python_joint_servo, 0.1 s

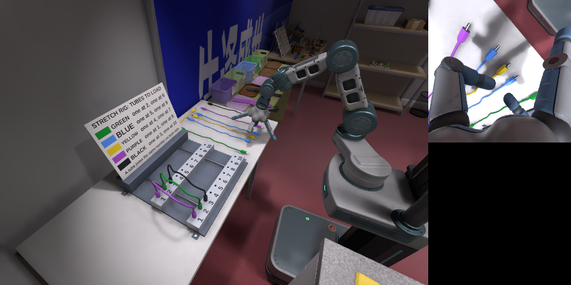R joints 66 -66 27 107 1 37 -84, 550 -158 859, 16 -2 -99, 11 99 0, 27, tips 0 -23 127, 124 0 138, 0 23 127, -124 0 138. Torso joints 559. Base. Camera 384 711 1515, 31 -69 -66, -91 -42 1
arm.servo_j([1.153, -1.156, 0.464, 1.872, 0.025, 0.643, -1.473])
arm.gripper.move(0.027)
arm.move_thumb(0.000, -0.023, 0.127)
arm.move_index(0.124, 0.000, 0.138)
arm.move_middle(0.000, 0.023, 0.127)
arm.move_ring(-0.124, 0.000, 0.138)
torso.move(0.559)
base.move(0.000, 0.000, 0.000)

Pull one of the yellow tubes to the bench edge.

arm.servo_j([1.183, -1.191, 0.496, 1.889, 0.025, 0.594, -1.466])
arm.move_index(0.125, 0.000, 0.138)
arm.move_middle(0.000, 0.023, 0.128)
torso.move(0.558)
